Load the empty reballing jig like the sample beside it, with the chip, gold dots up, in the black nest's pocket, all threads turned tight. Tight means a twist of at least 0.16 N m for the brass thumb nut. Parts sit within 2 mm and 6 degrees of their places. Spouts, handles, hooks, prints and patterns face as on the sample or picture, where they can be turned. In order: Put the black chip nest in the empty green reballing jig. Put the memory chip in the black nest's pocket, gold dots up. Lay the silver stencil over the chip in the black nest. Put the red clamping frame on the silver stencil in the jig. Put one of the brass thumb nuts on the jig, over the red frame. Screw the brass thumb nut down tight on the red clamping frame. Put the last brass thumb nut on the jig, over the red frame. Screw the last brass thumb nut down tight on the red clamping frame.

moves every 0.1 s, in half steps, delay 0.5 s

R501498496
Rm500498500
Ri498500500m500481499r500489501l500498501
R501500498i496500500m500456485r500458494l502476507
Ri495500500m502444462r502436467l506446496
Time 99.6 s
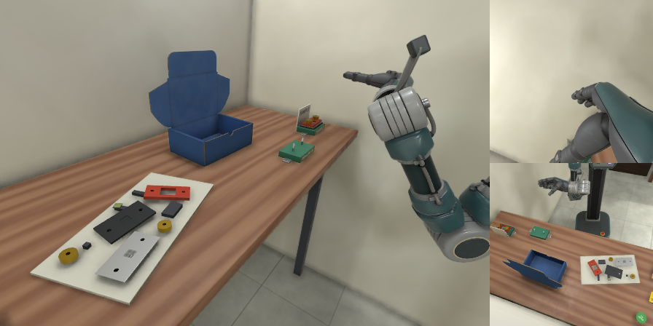C528 R574523408470493595595502530096t515488623i521606624m504606625r487607622l472604602e616590354

Rm502458456r503448447l507438468
Ri498500500m502481468r502475456l504461454
Rl502488462
Rm500499493
Rm500500495r500501495l501501494
R499498497r500500498l500500498
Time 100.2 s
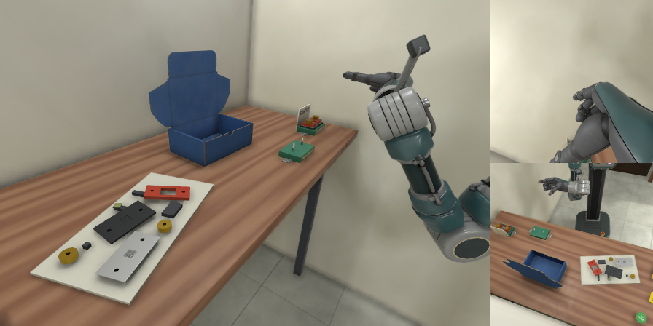C528 R574523408470493595595502531073t515488623i516605624m505548592r489543592l477551599e616590354

R491498497501496498500r500500498
R473496498499488496500r500500498e493496515
R453494497497478491500r500500498e487494525
R432490496498472487500r500501499e481490534
R415490491497464482500r500501499e475486538
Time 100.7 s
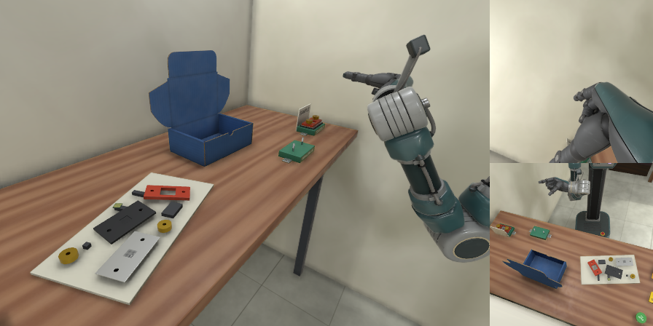C528 R574523408470493595595502531072t515488623i516605624m506544575r490540568l479539560e616590354

R398488483499456477500e470482547
R384488474501450471500e468478553
R375488465505448466500e465472560
R370492455507444460500e464464564
R369498444511442455500e465460568
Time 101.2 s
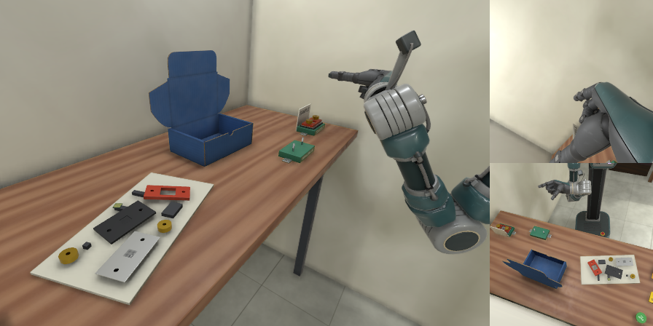C528 R559521408452498588588495548072t515488623i516605624m506544574r490540566l478539560e612588360

R374506435514440450500e466454571
R383514432518442447500e467450573
R396524432521444444500e472444573
R409534436523446442500e476440572
R424544443523450442500e481438570
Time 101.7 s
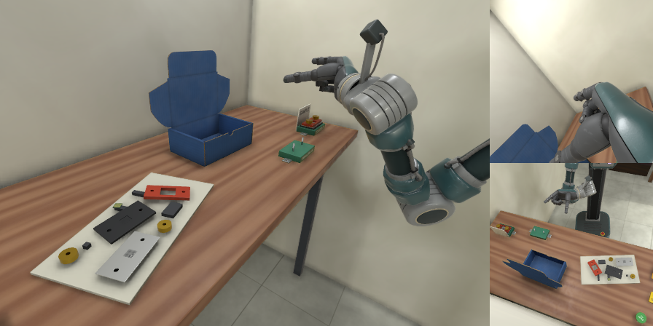C528 R526520398420516559553470580072t515488623i516605624m506544574r490540566l478539560e603581375

R440550453523454444500e485438565
R455554464522458446500e489438559
R470552475519464449500e494440557
R482552486516468453500e496442549
R490546492514472458500e501446542
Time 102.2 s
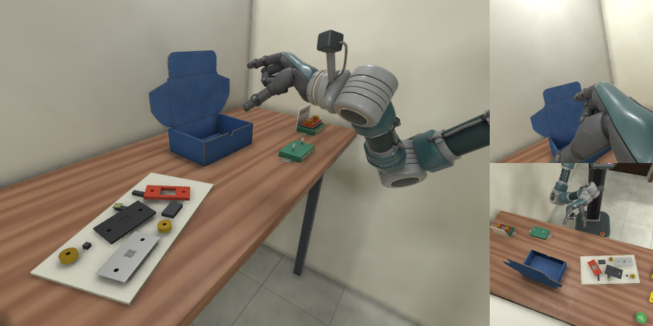C528 R500528382417549525492445583072t515488623i516605624m506544574r490540566l478539560e595567392

R498540499512478464500e503454537
R501532503508482469500e503460530
R503526503506486475500e503468524
R503518503504490482500e503476516
R506512502502494488500e504486512
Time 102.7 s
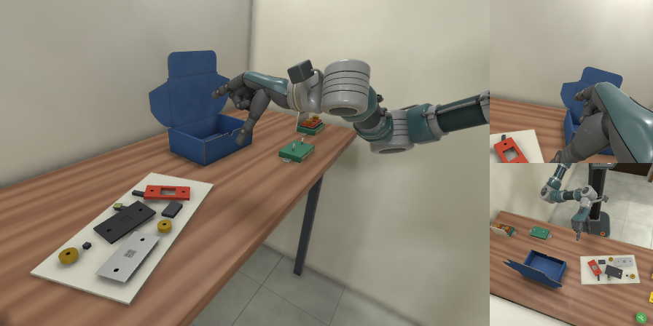C528 R493542377439578513446447565072t515488623i516605624m506544574r490540566l478539560e594552405

hold
hold
hold
hold
hold
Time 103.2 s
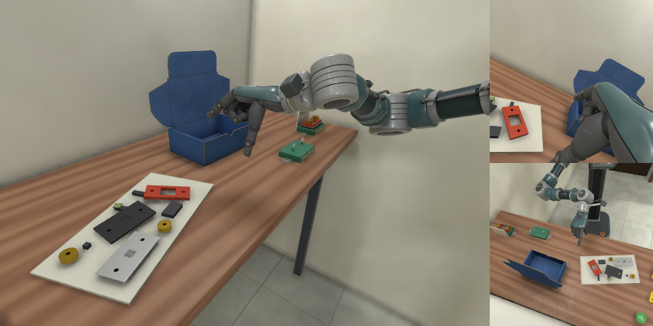C528 R494549378454588511430456556072t515488623i516605624m506544574r490540566l478539560e594545410

R501498496
R502498494
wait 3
B501501500
B504508500
B509519500
B516534500
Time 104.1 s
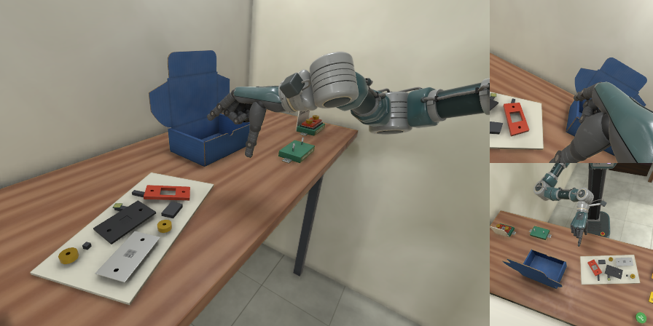C528 R495549377454588510429457556072t515488623i516605624m506544574r490540566l478539560e594545410

B521546500
B526555499
B528559499
B529560499
B527557500
B524550500
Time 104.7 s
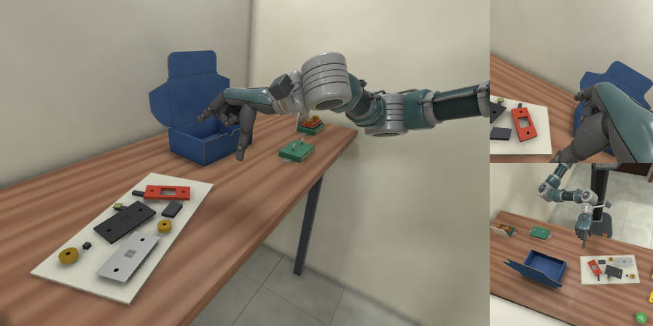C528 R488549371454588510429457556072t515488623i516605624m506544574r490540566l478539560e589545405

B519541500
B514530499
B508517499
hold
hold
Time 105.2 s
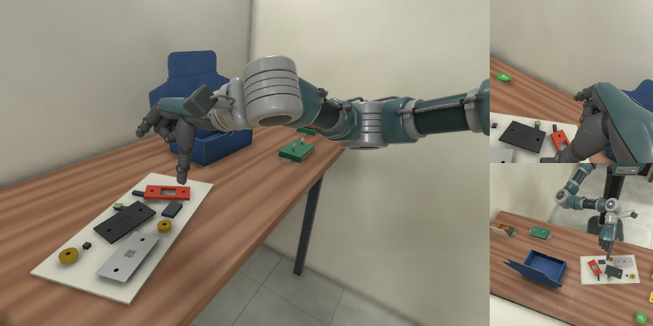C528 R463549346454588511429457556072t515488623i516605624m506544574r490540566l478539560e563545379

hold
hold
hold
hold
hold
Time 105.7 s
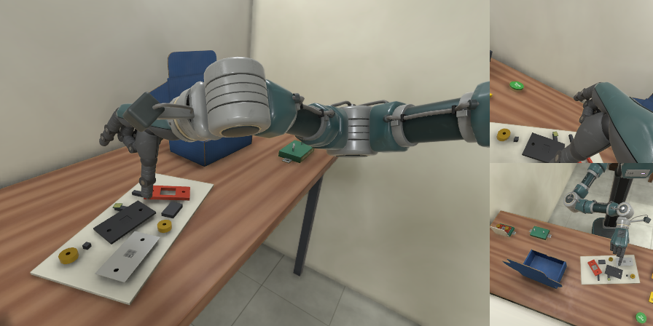C528 R457549340454588511429457556072t515488623i516605624m506544574r490540566l478539560e557545372

hold
hold
R501500496
Re504496499
Re506490500
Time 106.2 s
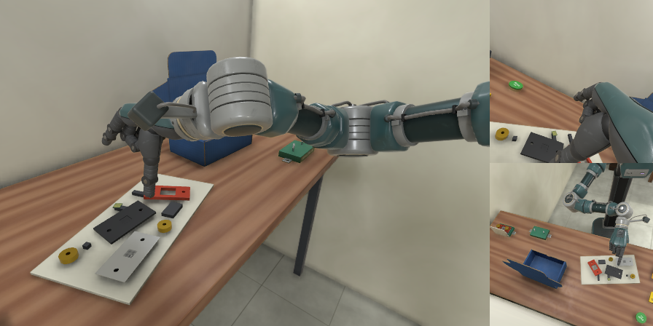C528 R457549340454588511429457556072t515488623i516605624m506544574r490540566l478539560e556545372

Re511484499
R503502499e513482500
Re513476498
Re513476498
Re511476497
R501500496e511480497
